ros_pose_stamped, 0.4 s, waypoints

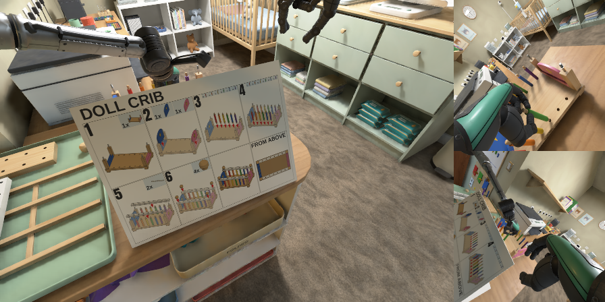R 656 -24 324, 8 29 -95, 26 92 30, 34, tips 15 22 124, 24 71 125, 6 71 125, -10 40 66, -21 39 60. L 675 289 122, 4 11 -99, -95 -30 -7, 3, tips 17 -33 106, 19 -58 108, 6 -44 66, -10 -42 59, -22 -41 53. Base. Head 11 34. Camera 170 18 457, 69 16 -71, 19 -98 -4
right_pose: {position: {x: 0.6563, y: -0.0241, z: 0.3238}, orientation: {x: 0.137, y: 0.979, z: 0.149, w: 0.018}}
right_gripper: {position: 0.0337}
right_thumb: {thumb_x: 0.0149, thumb_y: 0.0222, thumb_z: 0.1243}
right_index: {index_x: 0.0237, index_y: 0.0708, index_z: 0.1251}
right_middle: {middle_x: 0.0061, middle_y: 0.0710, middle_z: 0.1248}
right_ring: {ring_x: -0.0097, ring_y: 0.0402, ring_z: 0.0657}
right_little: {little_x: -0.0214, little_y: 0.0393, little_z: 0.0596}
left_pose: {position: {x: 0.6750, y: 0.2888, z: 0.1221}, orientation: {x: -0.806, y: 0.589, z: 0.017, w: 0.054}}
left_gripper: {position: 0.0026}
left_thumb: {thumb_x: 0.0175, thumb_y: -0.0335, thumb_z: 0.1062}
left_index: {index_x: 0.0187, index_y: -0.0577, index_z: 0.1077}
left_middle: {middle_x: 0.0063, middle_y: -0.0444, middle_z: 0.0658}
left_ring: {ring_x: -0.0099, ring_y: -0.0418, ring_z: 0.0585}
left_little: {little_x: -0.0218, little_y: -0.0405, little_z: 0.0528}
base: {forward: 0.0000, left: 0.0000, turn_left: 0.000}
head: {pan: 0.199, tilt: 0.599}

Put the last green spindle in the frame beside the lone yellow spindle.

right_pose: {position: {x: 0.6564, y: -0.0241, z: 0.3237}, orientation: {x: 0.137, y: 0.979, z: 0.149, w: 0.018}}
right_gripper: {position: 0.0335}
right_thumb: {thumb_x: 0.0150, thumb_y: 0.0223, thumb_z: 0.1243}
right_index: {index_x: 0.0236, index_y: 0.0706, index_z: 0.1251}
right_ring: {ring_x: -0.0097, ring_y: 0.0396, ring_z: 0.0657}
right_little: {little_x: -0.0209, little_y: 0.0391, little_z: 0.0596}
left_pose: {position: {x: 0.6748, y: 0.2889, z: 0.1131}, orientation: {x: -0.806, y: 0.590, z: 0.018, w: 0.054}}
left_gripper: {position: 0.0000}
left_thumb: {thumb_x: 0.0175, thumb_y: -0.0340, thumb_z: 0.1053}
left_index: {index_x: 0.0189, index_y: -0.0539, index_z: 0.1059}
left_middle: {middle_x: 0.0063, middle_y: -0.0444, middle_z: 0.0657}
left_ring: {ring_x: -0.0100, ring_y: -0.0418, ring_z: 0.0589}
left_little: {little_x: -0.0210, little_y: -0.0406, little_z: 0.0530}
